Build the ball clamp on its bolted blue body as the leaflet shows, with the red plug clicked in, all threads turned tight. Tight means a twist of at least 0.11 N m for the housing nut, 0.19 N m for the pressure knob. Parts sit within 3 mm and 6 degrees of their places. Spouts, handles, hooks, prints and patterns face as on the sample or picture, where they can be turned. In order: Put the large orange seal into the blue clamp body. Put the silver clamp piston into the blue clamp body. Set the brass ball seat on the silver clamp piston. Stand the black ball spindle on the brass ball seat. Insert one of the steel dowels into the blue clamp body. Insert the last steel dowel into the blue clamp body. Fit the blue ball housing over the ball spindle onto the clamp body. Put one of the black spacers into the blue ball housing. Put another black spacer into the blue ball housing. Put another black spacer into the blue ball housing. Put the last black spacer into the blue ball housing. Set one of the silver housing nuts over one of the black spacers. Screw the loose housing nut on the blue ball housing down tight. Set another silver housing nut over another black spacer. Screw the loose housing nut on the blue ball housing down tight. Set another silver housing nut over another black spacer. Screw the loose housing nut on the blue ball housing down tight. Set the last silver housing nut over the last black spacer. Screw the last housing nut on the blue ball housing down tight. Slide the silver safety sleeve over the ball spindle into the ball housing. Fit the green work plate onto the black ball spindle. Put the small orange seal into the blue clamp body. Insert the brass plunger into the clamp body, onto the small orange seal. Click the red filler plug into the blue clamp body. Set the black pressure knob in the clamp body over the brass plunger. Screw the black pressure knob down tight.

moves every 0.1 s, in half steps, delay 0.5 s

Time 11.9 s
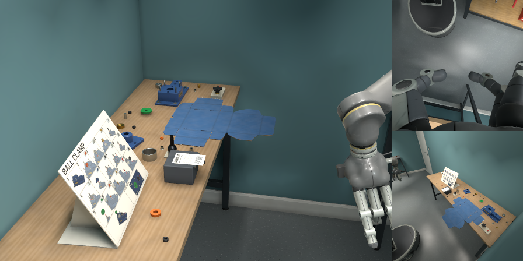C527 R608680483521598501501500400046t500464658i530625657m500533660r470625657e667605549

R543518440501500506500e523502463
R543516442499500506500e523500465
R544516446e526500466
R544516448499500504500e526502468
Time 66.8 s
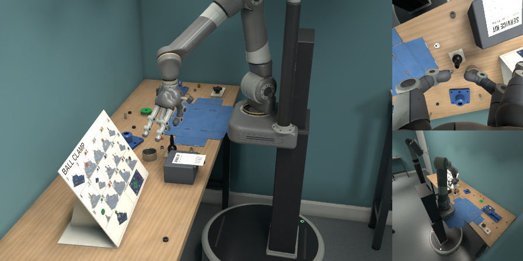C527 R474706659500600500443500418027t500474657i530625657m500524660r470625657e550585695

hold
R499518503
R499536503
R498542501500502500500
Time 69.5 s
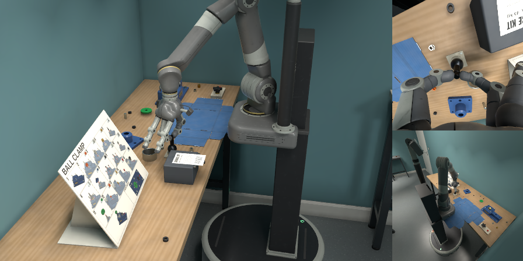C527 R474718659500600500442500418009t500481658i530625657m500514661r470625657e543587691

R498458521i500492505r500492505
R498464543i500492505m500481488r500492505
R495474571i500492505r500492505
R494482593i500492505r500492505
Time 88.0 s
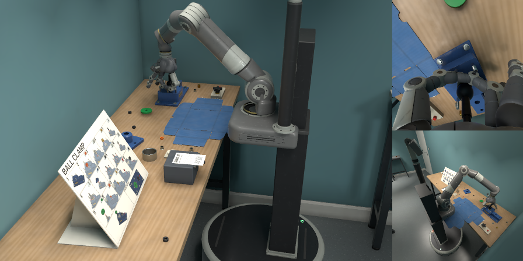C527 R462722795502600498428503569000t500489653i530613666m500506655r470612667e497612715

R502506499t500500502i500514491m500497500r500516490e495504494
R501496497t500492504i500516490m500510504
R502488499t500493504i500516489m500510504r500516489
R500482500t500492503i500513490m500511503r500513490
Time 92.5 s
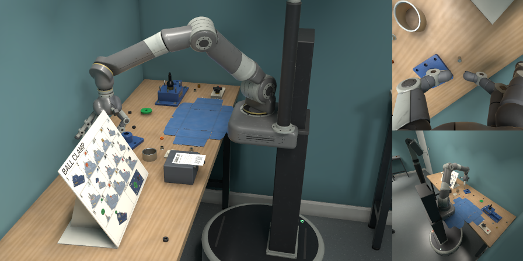C527 R411717663501600501413501451023t500476658i530625657m500522661r470625657e505614664

hold
R501518502
R501536502
R501544502
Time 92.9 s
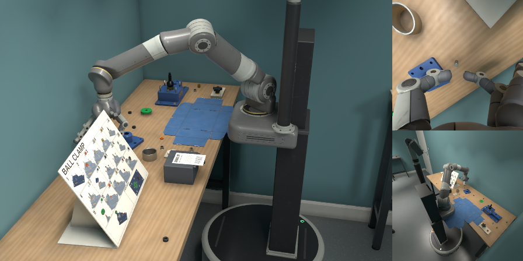C527 R411720661500600500413500451023t500476658i530625657m500522661r470625657e503616663

R501542502
R501534502
R500526500
R500514500
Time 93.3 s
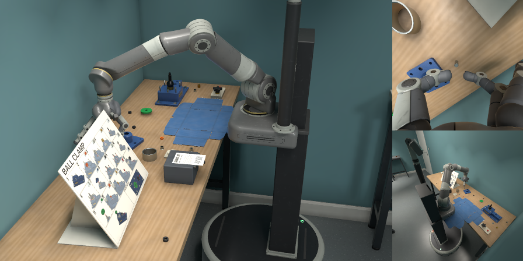C527 R411722661500600500413500451023t500476658i530625657m500522661r470625657e503616663

R500506500
hold
hold
hold
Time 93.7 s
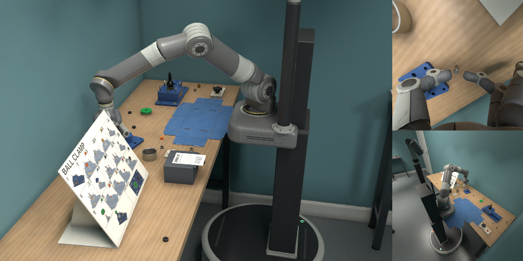C527 R411731661500600500413500451023t500476658i530625657m500522661r470625657e500619662

Rt500507500m500494500
R501500502
hold
Rt500504500m500494499
R500500500m500494500
Rt500503500
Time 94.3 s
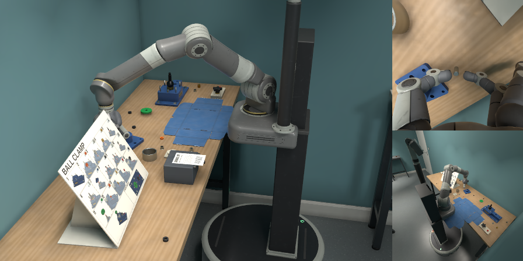C527 R411732661500600500413500451023t500476658i530625657m500522661r470625657e500620662

Rt500503500m500495500
Rt500501500m500494500
Rt500502498i500499501m500495497r500499500
R500502500i500496503r500498502
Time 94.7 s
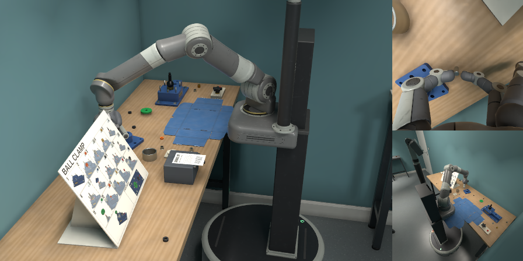C527 R411732661500600500413500451011t500482658i530625657m500516660r470625657e500620662

Ri500494505r500496503
Rt500503498i500494505m500495497r500494505
R501498502t500505498i500494504m500494497
R503482505i500495504m500493496r500494505
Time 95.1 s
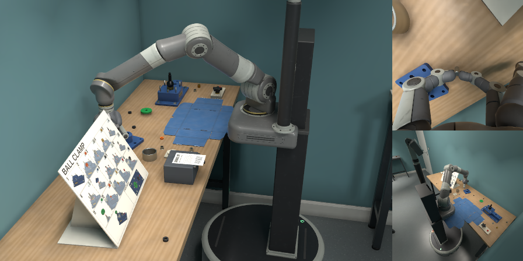C527 R411732661500600500413500451004t500484659i530625657m500511661r470625657e500620662

R505464515t500506497i500495504m500492496r500494504
R514454540
R524452566500502500500t500507496i500496503m500490495r500496503e527462525
R529450581500504500500
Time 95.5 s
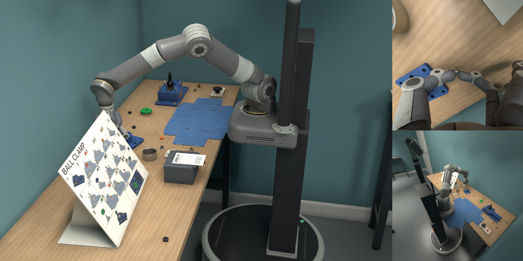C527 R411732661500600500413500451004t500483658i530620661m500511660r470621660e500620662

R532448584t500508496i500497502m500488494r500497502
R531450587501502497500i500497502m500488493r500496502
R531452587501504497500t500509495i500497502m500487493r500497502
R530454588i500497502m500486492r500497502
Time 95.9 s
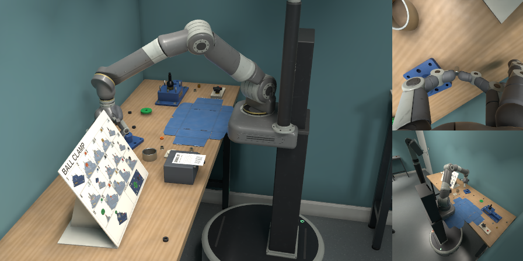C527 R413726666500600500413500451004t500483658i530614665m500511660r470613666e503616664

R533458591502502499500
R534462592501504497500t500510494i500497502m500484491r500497502e521478530
R532466593501504497500
R532472593501504497500t500511493i500497502m500483490r500497502
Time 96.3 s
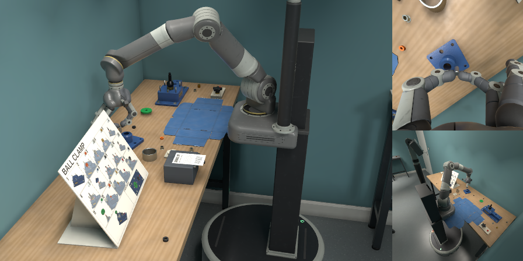C527 R419715684500600500412500452004t500484658i530611668m500511661r470610668e509606673

R534474597
R535476596502504499500t500512492i500498501m500482488r500497502
R536480596502504499500
R534484597t500513492i500498501m500481487r500497501e504494527
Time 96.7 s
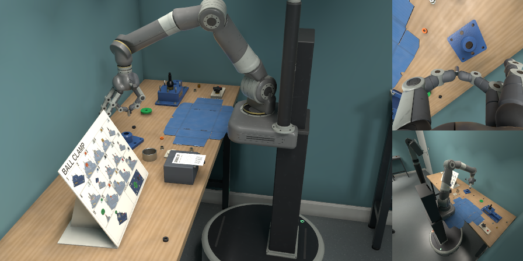C527 R427706704500600500411500455004t500484659i530608670m500511661r470607670e515600681

R535486599501504497500i500497501m500480487
R536486596t500514491i500496502m500479486r500498501
R536486598502504499500i500496502r500497501
R535488599502504499500t500515490i500496502m500478485r500496502
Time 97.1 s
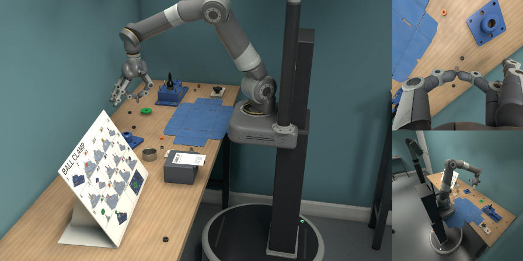C527 R434700725501600500410501457004t500484659i530605671m500511661r470605672e519596689

R535488599
R535488599502504499500i500496502m500477484r500497502e486508531
R536488598502504499500e481512531
R534490597502504499500
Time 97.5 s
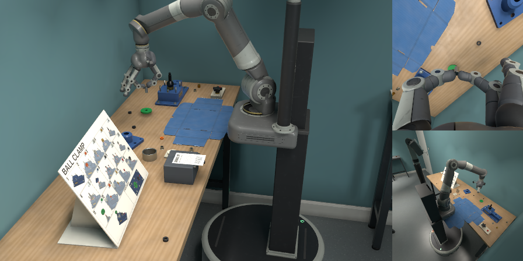C527 R442696746502600500409502459004t500484659i530602673m500511661r470601673e519595696

R535488599
R536488598500504500500i500498501r500498500
R535490596502504499500
R533496595
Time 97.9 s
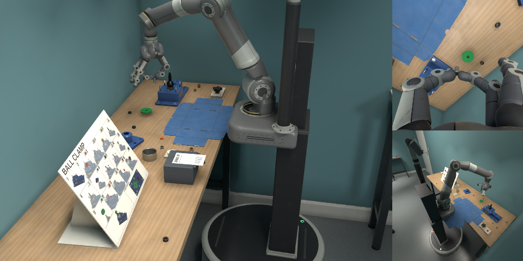C527 R450694768502600501408503462004t500484659i530598675m500511661r470598675e518596704

R530504590502502499500e474526549
R526520572
R519532551500502500500
R512540532
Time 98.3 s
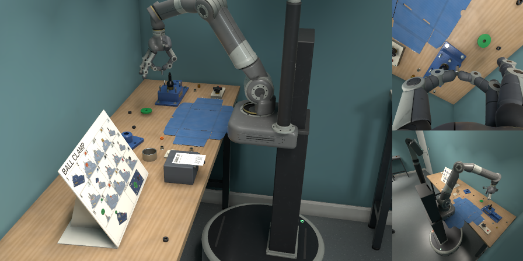C527 R458691790503600501407503464004t500484659i530596676m500511661r470596676e514598713

R507546521502502499500
R505550511
R503550505
R501552502
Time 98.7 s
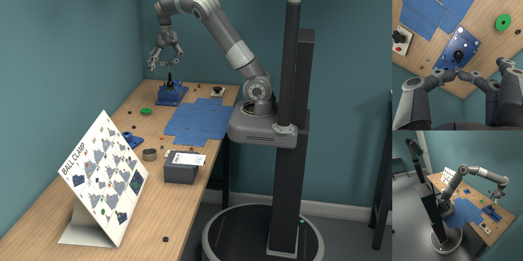C527 R464692809504600501406504466004t500484659i530595676m500511661r470594676e509604723

R500552500e484514503
R500540500e486512502
R500528500e492508502
R500514500e496504502
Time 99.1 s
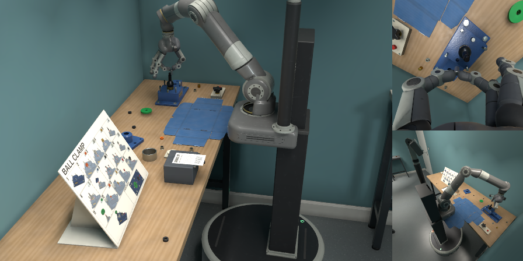C527 R466702814504600501406504467004t500484659i530595676m500511661r470594676e506608728

Re499502498
R500500500
hold
hold
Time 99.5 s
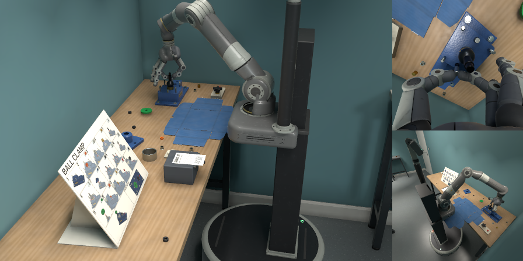C527 R466713814504600501406505467004t500484659i530595676m500511661r470594676e503611729

R501504497
R500510496
R499510498
R499508503
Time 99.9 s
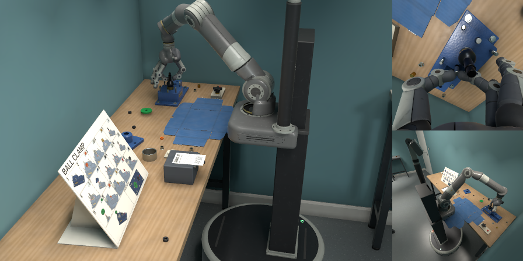C527 R466715814504600501406504467004t500484659i530595676m500511661r470594676e502611729

R500506504
R501506502
R500512500
R499518498
hold
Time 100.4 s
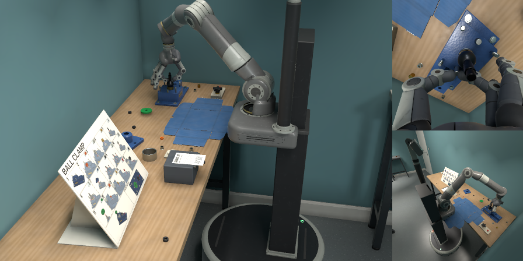C527 R466717814504600502406504467004t500484659i530595676m500511661r470594676e502612729

hold
hold
R499522498t500520487m500471479
R499532498t500520486m500470478
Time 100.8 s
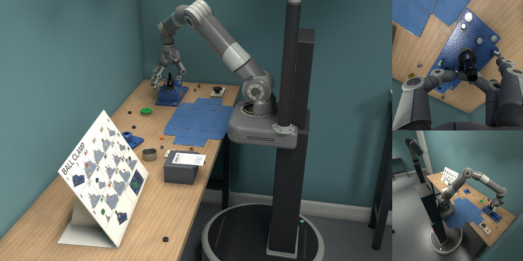C527 R466717815504600502406504467004t500484658i530595676m500511661r470594676e502612730

R499536498m500469477
R499542498t500520487
R499544498
R498542496
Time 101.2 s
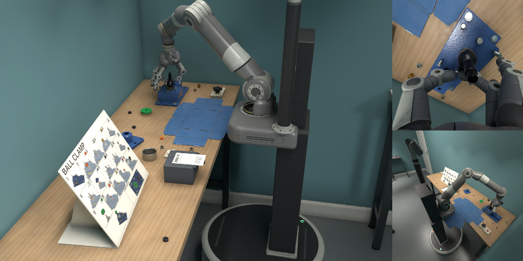C527 R466718814504600502406504467004t500484658i530595676m500511660r470594676e501612730

R498536496
hold
hold
R498524496
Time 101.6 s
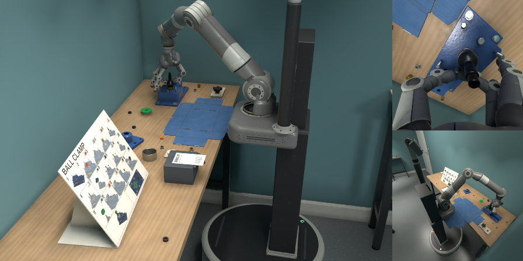C527 R466720815504600502406504467004t500483657i530595676m500511660r470594676e501613730

R498516496
R498508496
R498502496t500516491m500476485
R498500496t500506497m500491495
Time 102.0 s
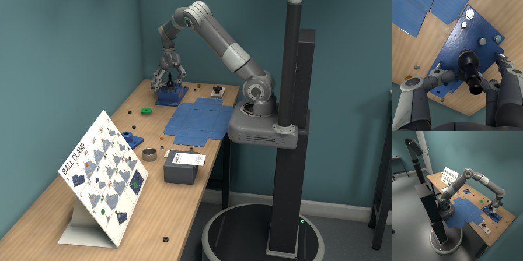C527 R466722815504600503406504467005t500483657i530595676m500511659r470594676e500614731

R499498498t500499499m500500499
R500492500t500497499m500502499
R502486499t500496499m500504499
R503480501t500496500i500502499m500505500r500502499
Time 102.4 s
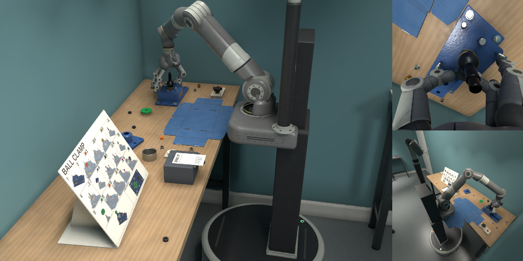C527 R466721815504600502406505467004t500483658i530595676m500511660r470594676e501613731

R502482499t500505501i500530480m500497501r500530481
R500488500m500496501r500530481
R500494500i500524483m500496501
Rt500505500m500495500
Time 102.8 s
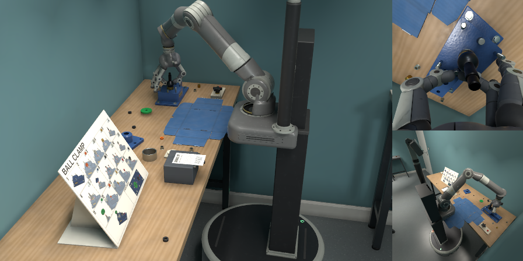C527 R466720815504600502406504467006t500482657i530595676m500511659r470594676e501613731

R500502500t500505500
R500506500m500497500e493504499
R500510500t500504500e493506499
R500518500t500501499i500499502m500496498r500499501e494506501
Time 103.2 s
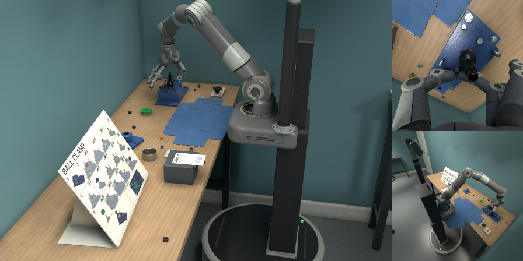C527 R466717814504600502406504467003t500484658i530620661m500510660r470620661e502611730

R502524499t500501498i500496504r500495505e493508503
R502526499t500501498i500494505r500493506e493508503
R500526500t500504498i500493506m500491496r500493506e494508505
R500532500t500512494i500493506m500481489e492510506
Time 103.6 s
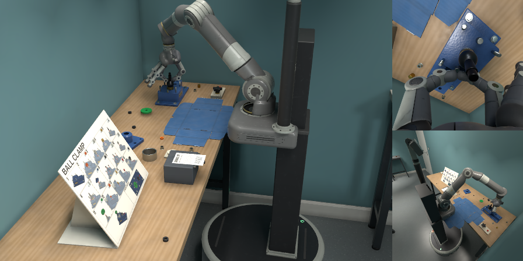C527 R466717814504600501406504467000t500488658i530624657m500508661r470624657e502612730

R502536499t500517490i500492506m500472481r500493505e491512504
R502538499t500518490i500492506m500471481r500492506e489514505
R499538498t500517492m500472483r500492506
Ri500493505r500492505
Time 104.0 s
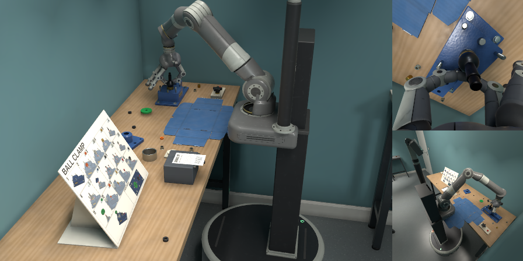C527 R467721814504600502406504467000t500488656i530620661m500507658r470619662e501613730

Ri500494504
Rr500496502
Ri500498501r500495503
R499534498m500473484r500495503
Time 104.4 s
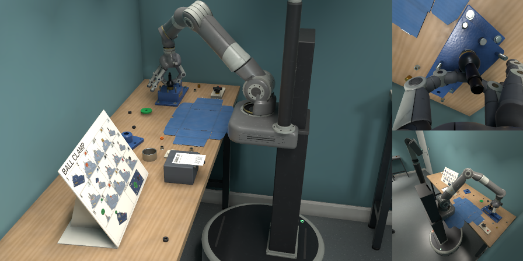C527 R467721815503600502406504467000t500490653i530612668m500506655r470612667e500613730

R499522498t500512496i500505497m500480490r500502499
R499506498t500501502i500512492m500496500r500513491
R500496500t500492504i500512492m500510504r500516490
R502488499t500493503r500515489
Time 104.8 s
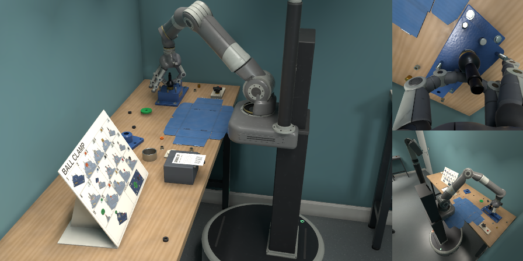C527 R467721815503600503406504467000t500490653i530605672m500506655r470605672e500613730

R502482499t500491502i500505496m500511502r500513490
R500482500i500505496
R498490501i500505496
Ri500505496
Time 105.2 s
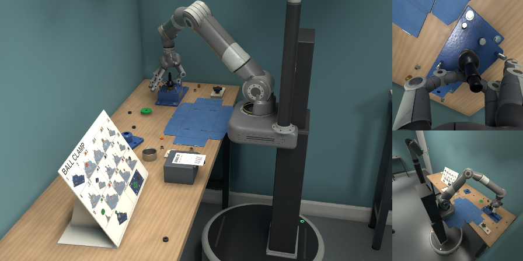C527 R466721815504600502406504467000t500489655i530612667m500507657r470609669e501613730

Ri500505495
R502500499
Ri500504496
hold
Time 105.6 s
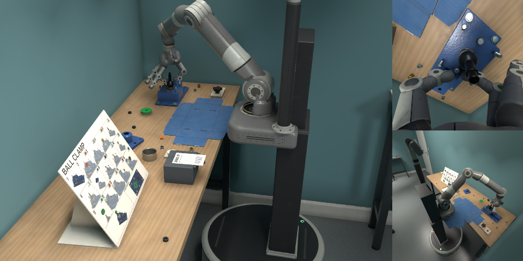C527 R467718814504600502406504467014t500481657i530619662m500518660r470624658e502612730

R500498500
R500480500
R500458500
R500436500
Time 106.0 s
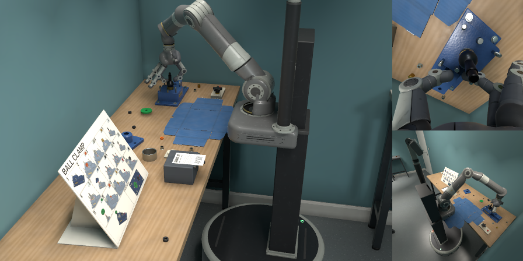C527 R467718814504600501406504467016t500479657i530620661m500519660r470625657e502612730

R500422500i500505496e519482489
R497416495e518482487
R492422484t500496500m500504500e519480484
R485454454498500501500t500487501i500501499m500513500e518476467
R475488421t500482505m500521508
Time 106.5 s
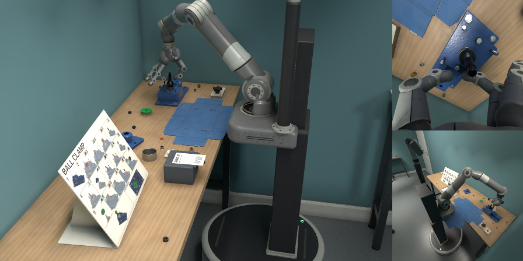C527 R467713814504600502406504467016t500479658i530621660m500519660r470625657e503610729

R467508405500498500500t500481509m500518509
R468516402t500487508
R470520402
R468520402e512486450
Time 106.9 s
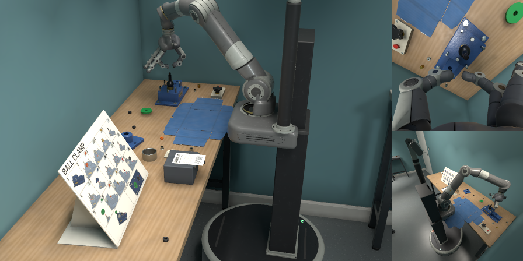C527 R466695813504600502406504467017t500479658i530625657m500519660r470625657e508605726

R468518402498500501500e509490454
R468520402
R468520402498498501500
R467518401
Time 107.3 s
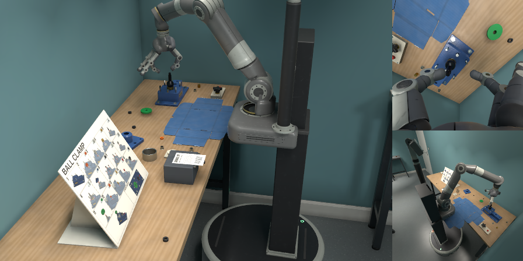C527 R460695794503600502406503466056t500460665i530625657m500539668r470625657e512600715

R468518402
R469518404
R469520404499498503500e503500463
R468520402e502502462
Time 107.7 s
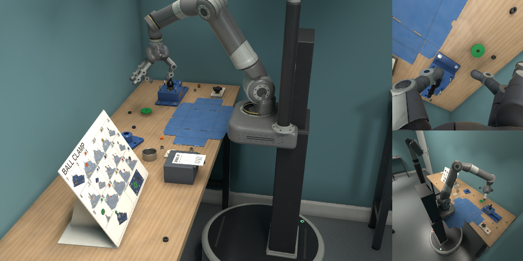C527 R453700773503600502406503466060t500457668i530625657m500540669r470625657e515597704

R468518402e499506465
R468518402498500501500e497506466
R468518402e495508465
R468518402e493510466
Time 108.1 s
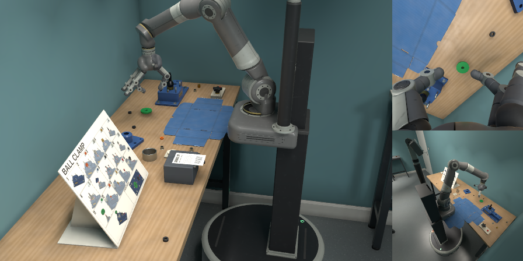C527 R446704751503600501406503465059t500457667i530625657m500540669r470625657e518596697

R468518402498498501500e492512464
R469518404e491514462
R469518404
R469520404499498503500
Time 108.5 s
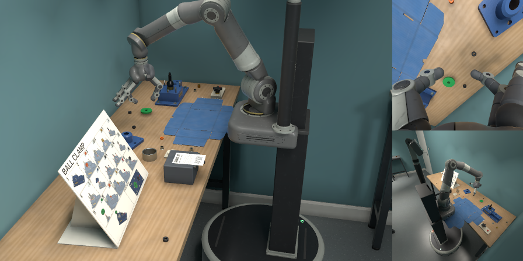C527 R439708729501600501406502465059t500457667i530625657m500540669r470625657e518597688

R472520411
R476518425
R484520452
R493522479
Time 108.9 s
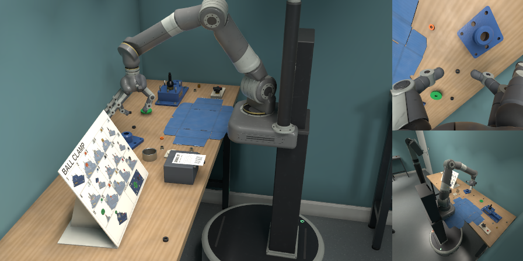C527 R432712708501600500407501464059t500457667i530625657m500540669r470625657e515600680

R498516496
R500506500
hold
hold
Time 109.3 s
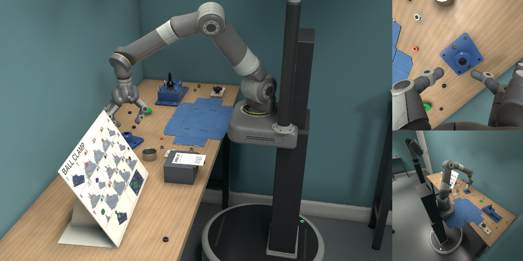C527 R425716688500600500407501463059t500457667i530625657m500540669r470625657e513604673

hold
R498502501500486500500
R498506501500472500500
R498508501500466500500e495500504
